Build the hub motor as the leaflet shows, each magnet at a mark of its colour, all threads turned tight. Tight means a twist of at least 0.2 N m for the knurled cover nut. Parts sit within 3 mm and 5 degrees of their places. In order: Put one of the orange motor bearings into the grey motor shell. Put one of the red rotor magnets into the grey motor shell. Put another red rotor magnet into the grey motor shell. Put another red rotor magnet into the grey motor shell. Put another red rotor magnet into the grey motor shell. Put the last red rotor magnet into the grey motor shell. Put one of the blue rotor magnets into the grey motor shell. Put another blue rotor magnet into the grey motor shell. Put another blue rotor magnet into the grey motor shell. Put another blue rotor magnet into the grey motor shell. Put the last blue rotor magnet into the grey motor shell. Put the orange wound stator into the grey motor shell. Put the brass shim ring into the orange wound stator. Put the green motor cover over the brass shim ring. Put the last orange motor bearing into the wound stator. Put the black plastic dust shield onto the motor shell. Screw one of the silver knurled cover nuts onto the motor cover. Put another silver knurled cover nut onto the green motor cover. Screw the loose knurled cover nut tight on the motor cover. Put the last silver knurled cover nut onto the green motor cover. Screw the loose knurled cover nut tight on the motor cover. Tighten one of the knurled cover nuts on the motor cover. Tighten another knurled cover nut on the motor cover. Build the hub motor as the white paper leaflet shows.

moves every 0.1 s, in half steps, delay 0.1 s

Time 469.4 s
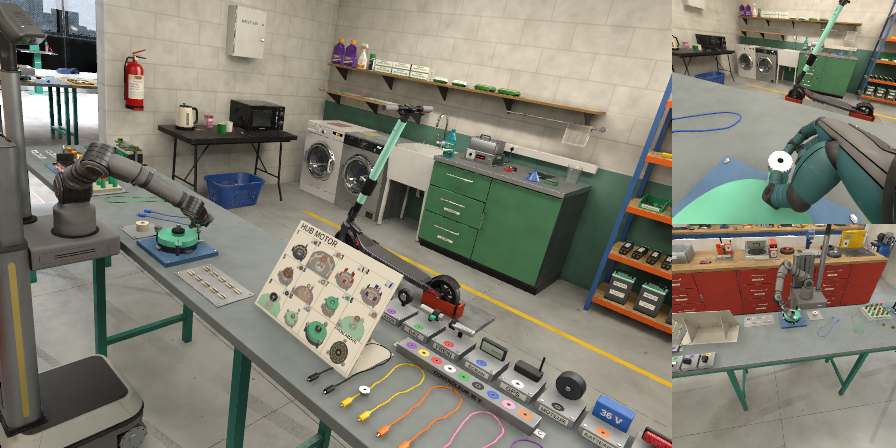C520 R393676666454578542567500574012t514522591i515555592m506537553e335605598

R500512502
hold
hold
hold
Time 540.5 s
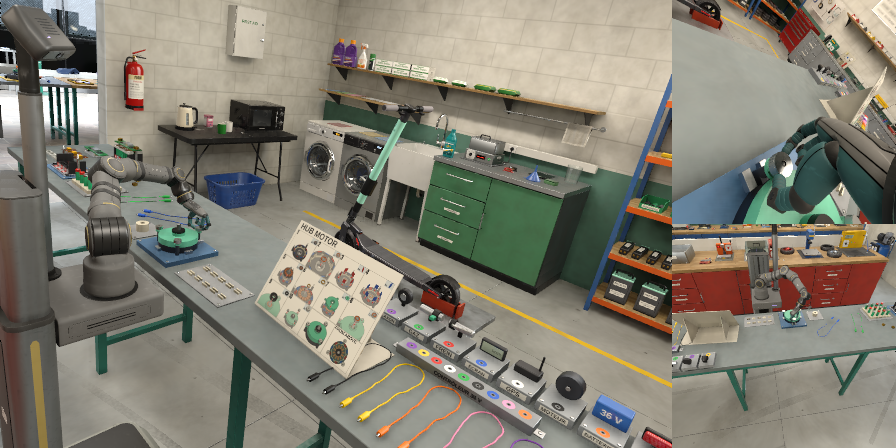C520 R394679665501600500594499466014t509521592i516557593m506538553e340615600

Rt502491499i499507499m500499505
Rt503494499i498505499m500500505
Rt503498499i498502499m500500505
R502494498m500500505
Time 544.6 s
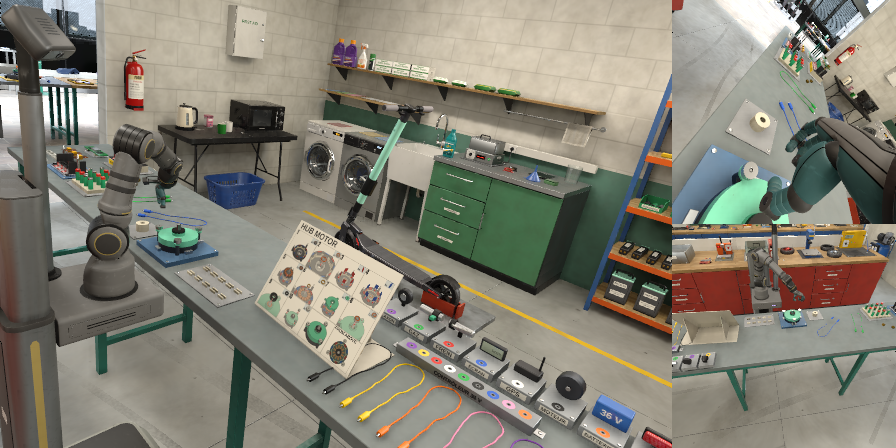C520 R361658654500600499445501583023t513515590i514564591m506537562e383581562

R493552512
R496530504
R500512500
hold
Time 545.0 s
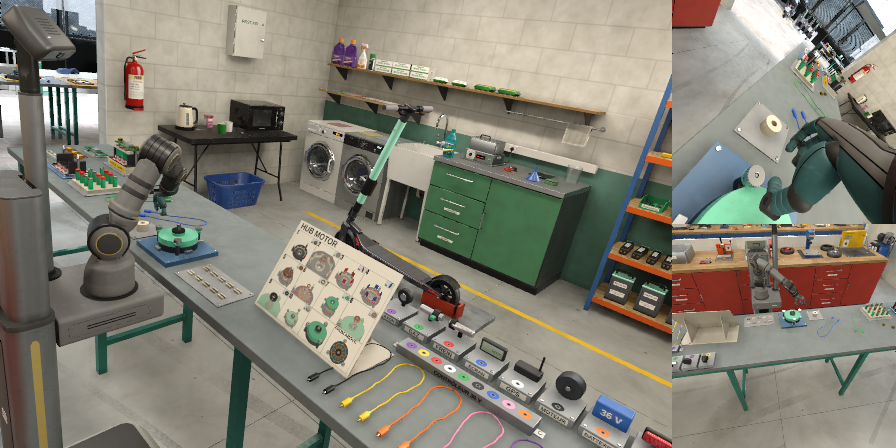C520 R360665656500600500438500579023t513515590i514564591m506537562e391586567

hold
hold
R502520500502500500500
R504540500e525518515
R504560500
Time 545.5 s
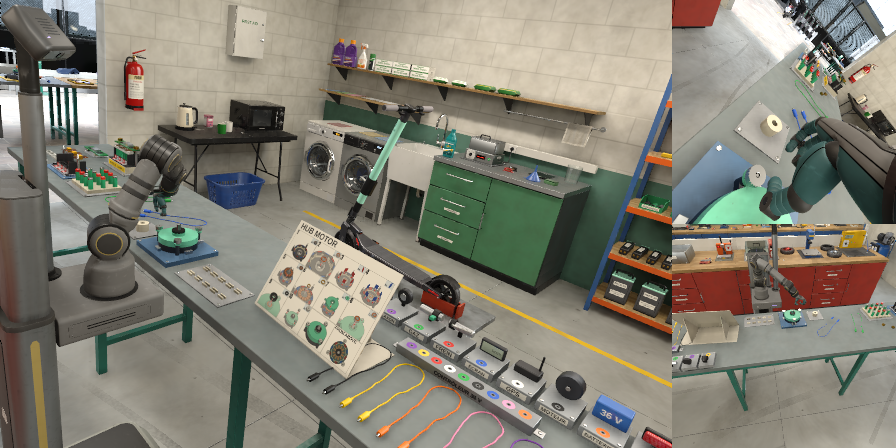C520 R360666656500600500439500579023t513515590i514564591m506537562e392586568

R504566500
R502562500
R502552500
R500534498
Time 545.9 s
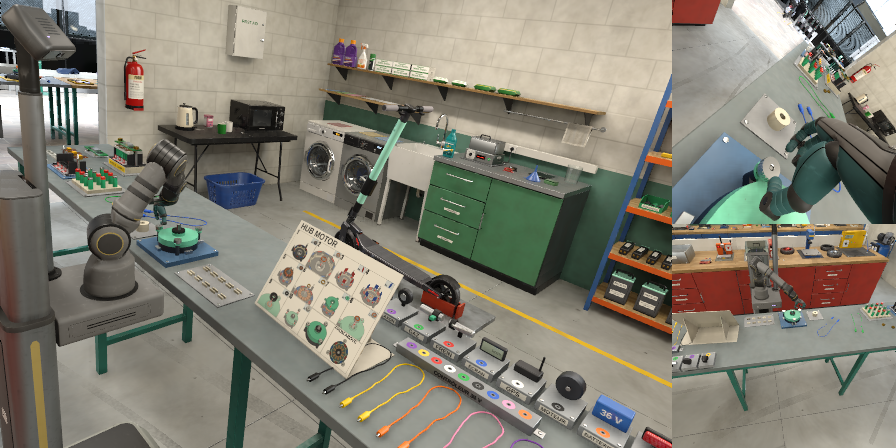C520 R360676656500600500438500579023t513515590i514564591m506537562e396590572

R502520498
hold
hold
hold
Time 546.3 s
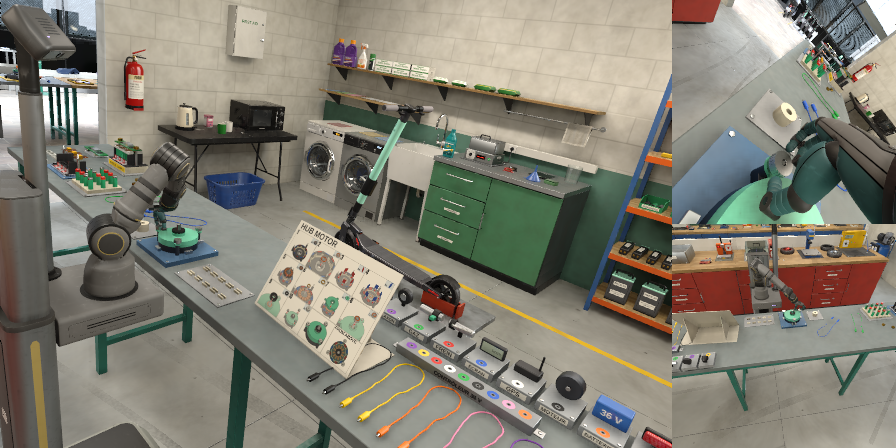C520 R360679656500600500438500579023t513515590i514564591m506537562e397591573

hold
Rt501504500i500495500
R500498498500504500500
R500498498500508500500i501495500
R500498498500516500500t500502500i500495500e492494494
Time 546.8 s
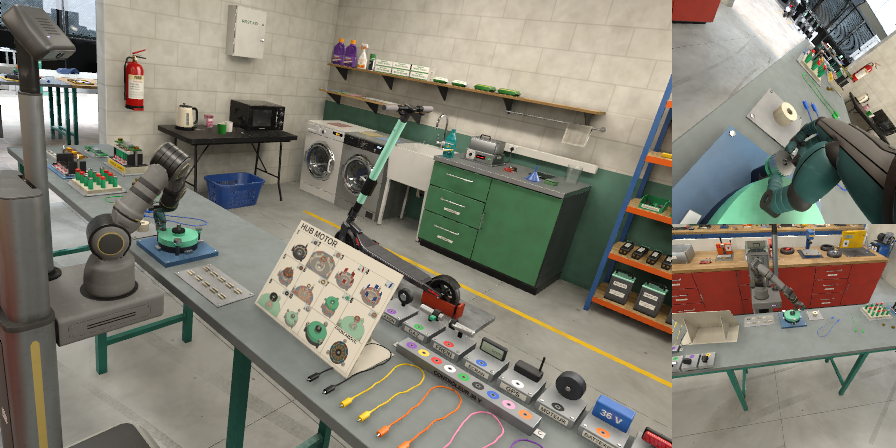C520 R360679656500600500439500579018t514518590i514560591m506537562e396591573

R502498500500528500500t500502500i500495500e488490491
R502498500500540500500t500502500i500495500e487488489
R502498500500550500500t501503500i500500499e483486489
R502500498500556500500t501504500i500501499e482486491
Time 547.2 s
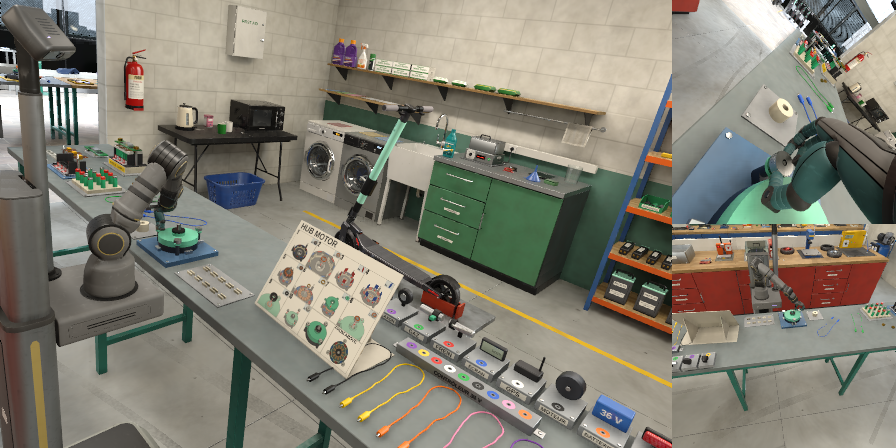C520 R360679656500600500451500587014t514520590i514556592m506537562e394589571

R502500496500560500500t500505498i501493497m500500499e486490493
R502498498502566500500t501514494i503483492m500500497e492494498
R500498500502570500500t502521489i505476486e502502504
R502498500504574500500t504522488i506475484m500500497e515514513
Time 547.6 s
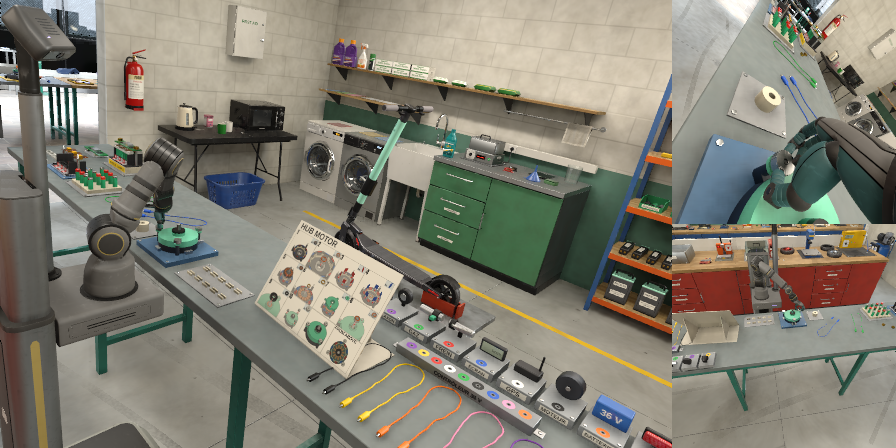C520 R360679656501600499479501598011t512523590i514557591m506537560e393588571

R504498500504576502500t506523488m500500497e533530524
R506498500504578502500e554554535
R508498500502568500500t510523487m500500497e562566539
R510498499502552500500t512524487e556566535
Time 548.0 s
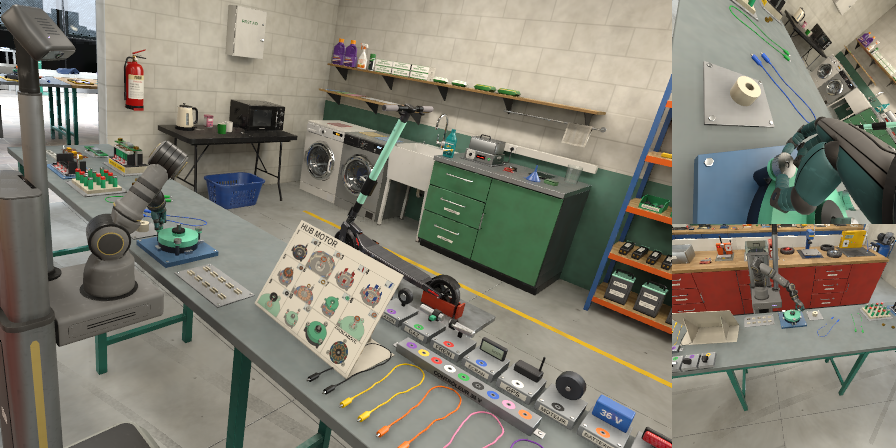C520 R359679656500600500516500599011t505523590i516556592m506537557e399594575

R504498498500484500500e485482489
Rt514524486m500500498
hold
hold
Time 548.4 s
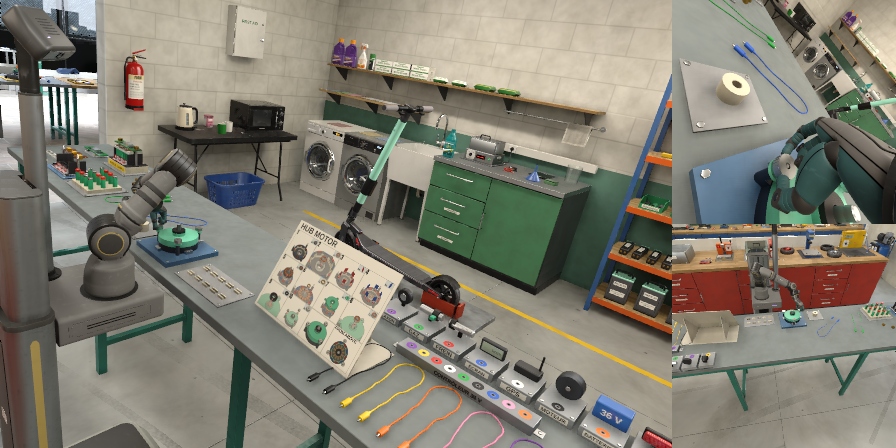C520 R359679656500600500516500599011t507523591i516555592m506537555e398593574

Rt512525485m500501498
R504500498500506500500
R508500498500520500500e512512509
R510500499500534500500e527532519
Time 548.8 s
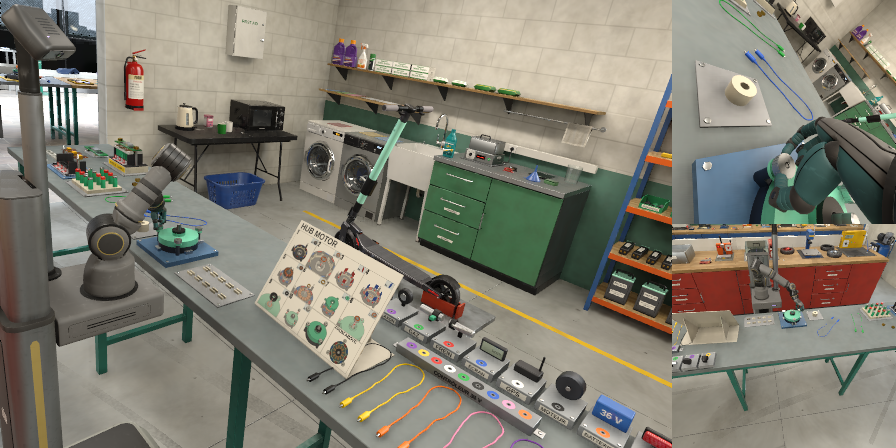C520 R359679656500600500513500599012t508523591i515555592m506538553e397592574

R510500499500544500500e550560533
R510500499500544500500e560578537
R510500497500536500500t512525484i504477484e558582535
R512500497500528500500e551576529
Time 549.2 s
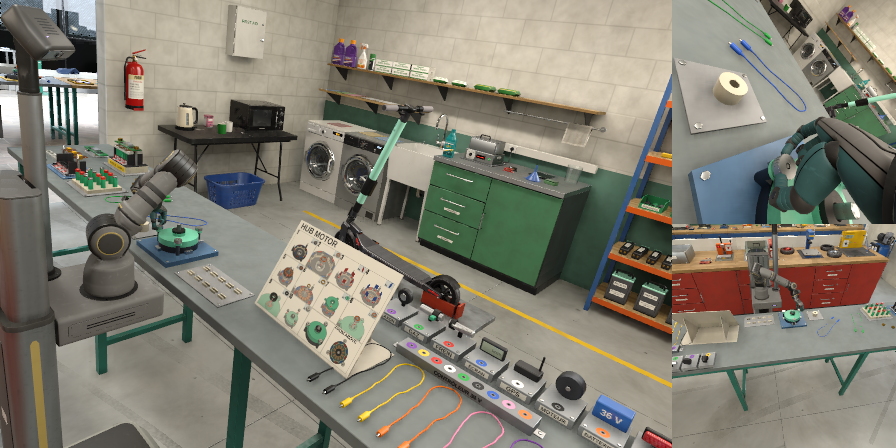C520 R359679656500600500531500595011t508523591i516555592m506538552e405601579

R512500497500522500500e541570524
R512500499500518500500e537570522
Rt513525483i504477484e535578522
R512500499498512500500e537586520
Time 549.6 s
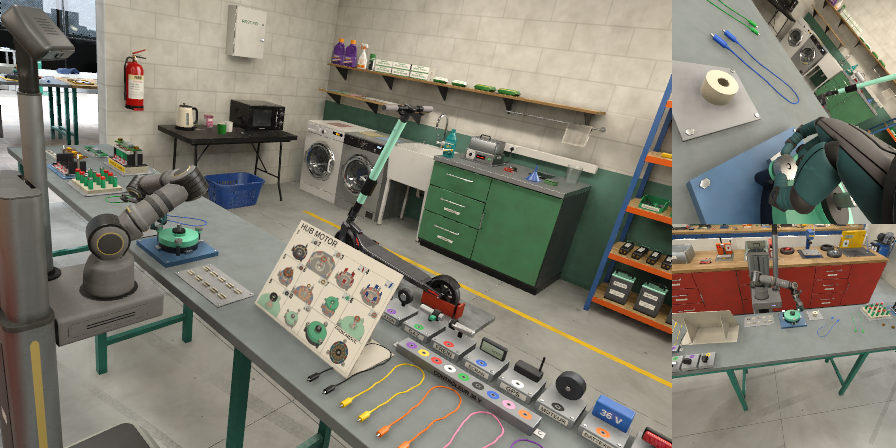C520 R359679656500600500540500592011t509523591i516555592m506538552e410612582

R514500499498512500500e533594520
R516500499500512502500e525578513
Re512542507
R504498500500500500500e498496500
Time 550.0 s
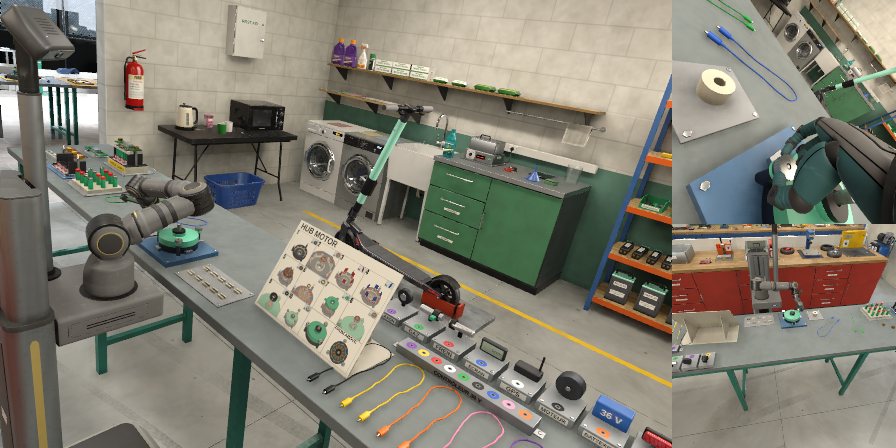C520 R359679656500600500543500590011t510523592i516555592m506538552e414623585

hold
hold
hold
hold
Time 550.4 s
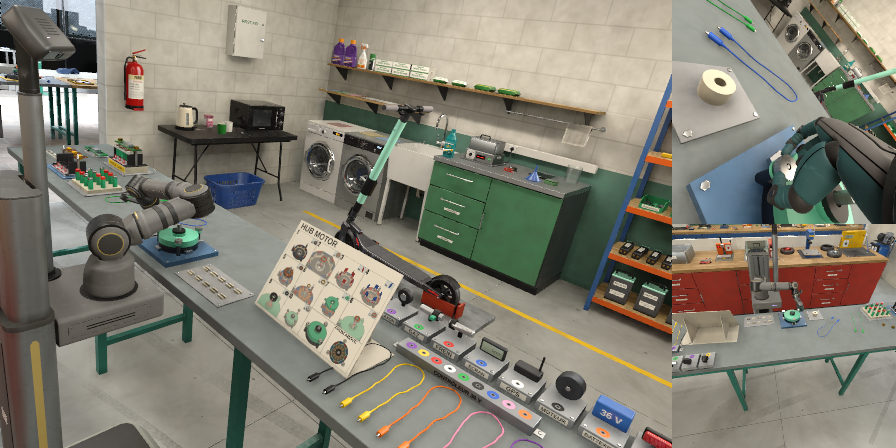C520 R359679656500600500541500591011t510523592i516555592m506538552e414621585

R502498500500500500500t512525482i504477484
hold
hold
hold
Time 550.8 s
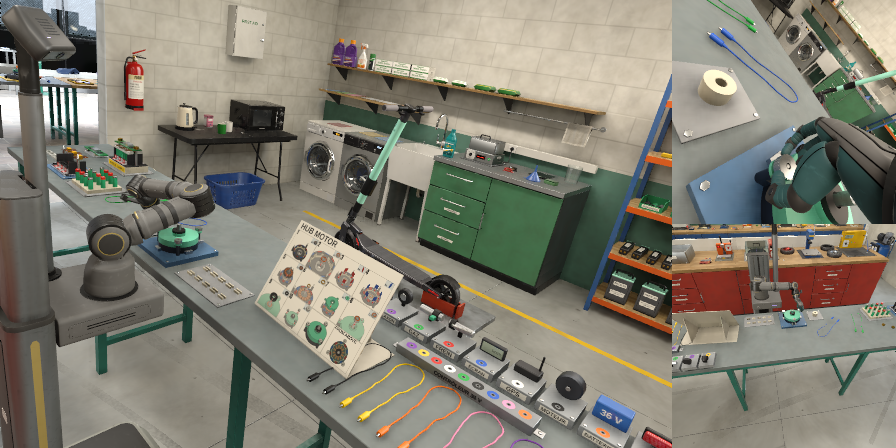C520 R359679656500600500540500592011t512523592i516555592m506538552e414621585

Rt511525483
Rt506513494i501488494
Rt499500500i500499500
Rt499499500i500501500
Rt498497500i500502500
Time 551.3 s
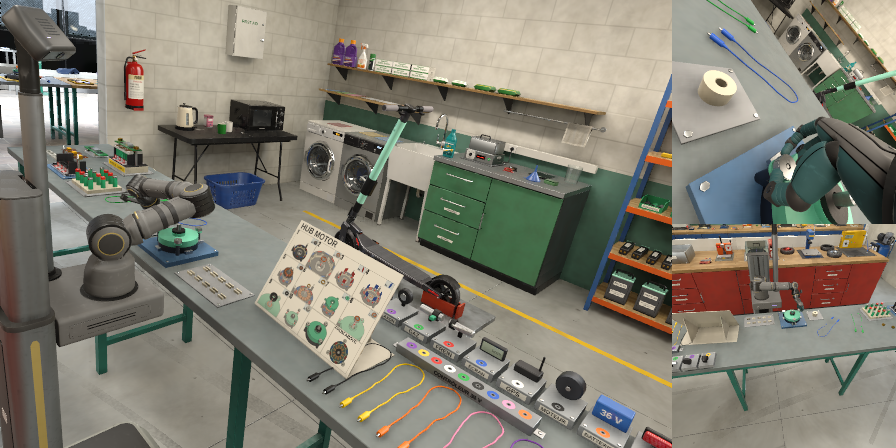C520 R359679656500600500540500591011t513523592i516555593m506538552e414621585

R502500498t499497500i500503500
R502500498t499496500i500504500
Rt499492499i498509499m500499504
Rt500493499m500499505
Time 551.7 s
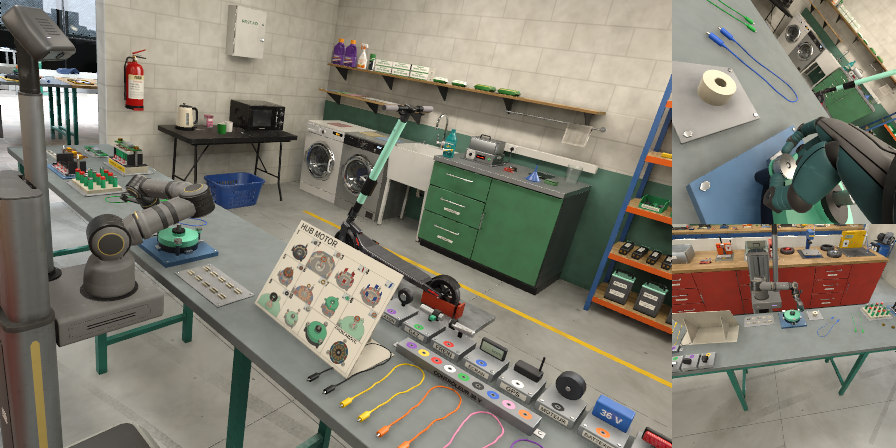C520 R359679656500600500541500591019t512518592i516561592m506538553e414621585

Rt501495499i498505499m500500505
Rm500500505
Rm500500505
Ri499500500
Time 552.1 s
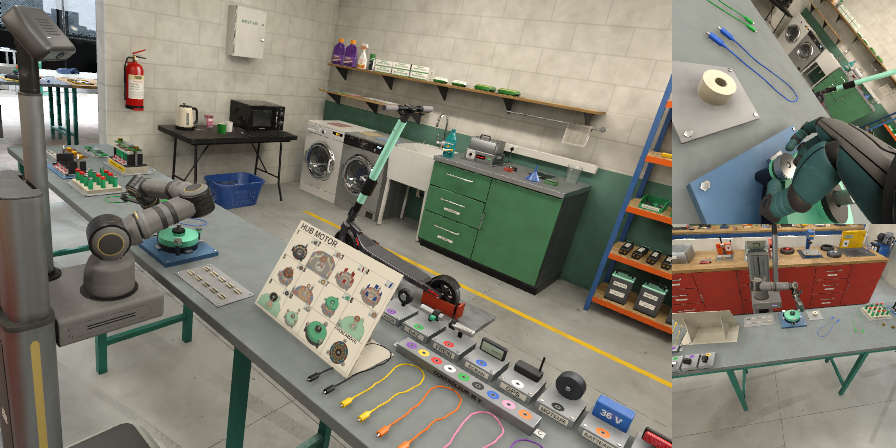C520 R359679656500600500541500591026t513513591i514565592m506537560e414621585

R502484498500502500500e494478494
R504462498e491460488
R504438498
R502420498500496500500
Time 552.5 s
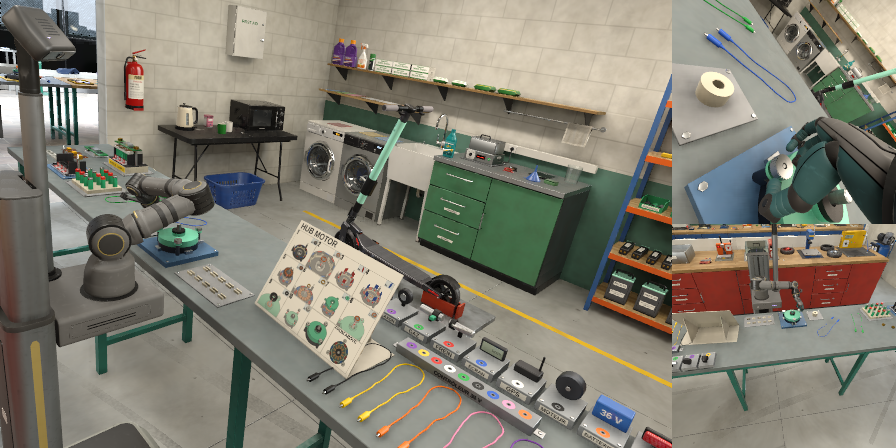C520 R359675656500600500542500591026t513513591i513565592m506537562e413617583

R500410500500482500500
R502408500500462500500
R502414500500442500500e523482451
R502422498500426500500e529494447
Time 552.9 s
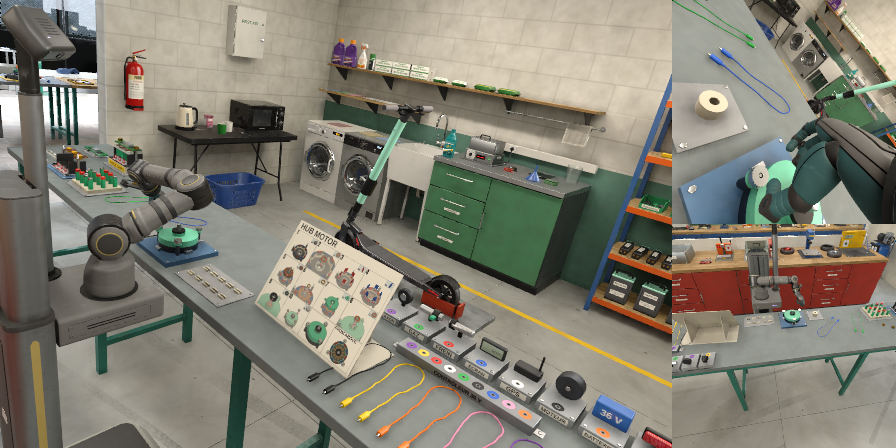C520 R359662656500600500528500596026t513513591i513565592m506537562e414613579

R502428498500416500500e527494449
R502432498500412502500e522498455
R502440500500420502500e516500469
R502450500502434502500e511502481
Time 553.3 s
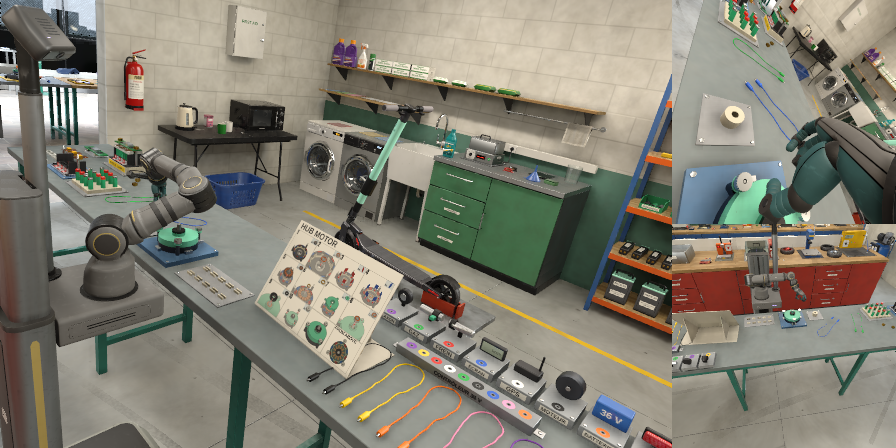C520 R359652655500600499485501599026t513513591i513565592m506537562e417612572

R502464500502454500500e507502490
R502480500e502502496
Re500500498
hold
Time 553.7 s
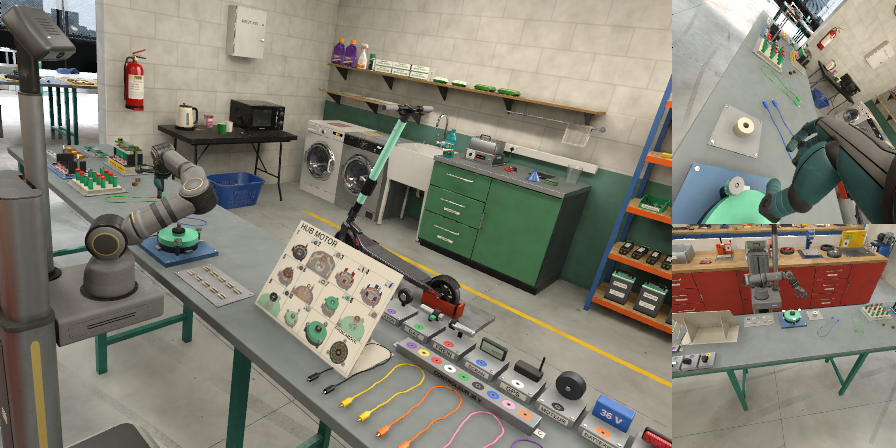C520 R359648656500600500466500594026t513513591i513565592m506537562e418612570

R502498500500498500500
hold
hold
hold
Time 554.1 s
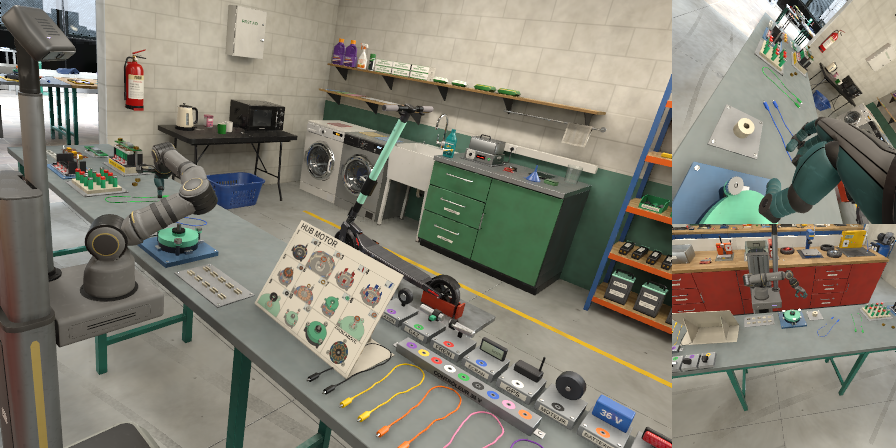C520 R359648656500600500466500594026t513513591i513565592m506537562e418612570

hold
hold
hold
hold
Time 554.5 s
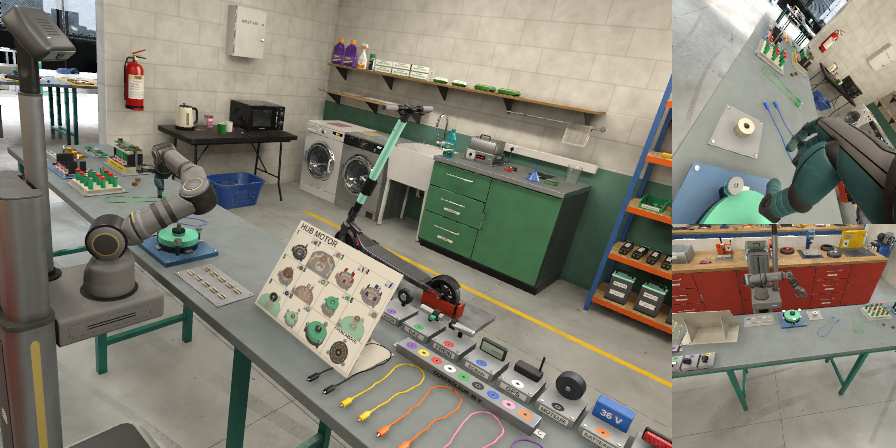C520 R359648656500600500465500594026t513513591i513565592m506537562e418612570

done
